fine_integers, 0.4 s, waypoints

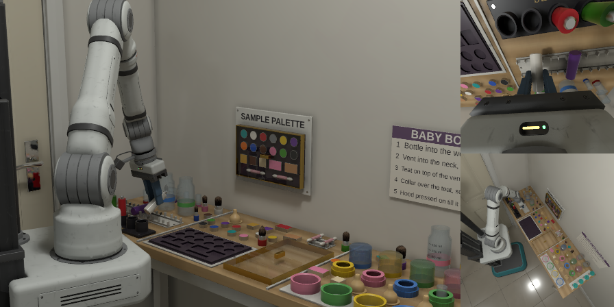R 382 378 72, 23 1 -97, -23 97 -4, 23. Base. Camera -371 -1378 613, 48 85 -21, 87 -50 0
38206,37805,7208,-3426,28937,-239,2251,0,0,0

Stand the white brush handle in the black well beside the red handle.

34822,36894,8910,-2169,24098,233,1426,-6,1,1
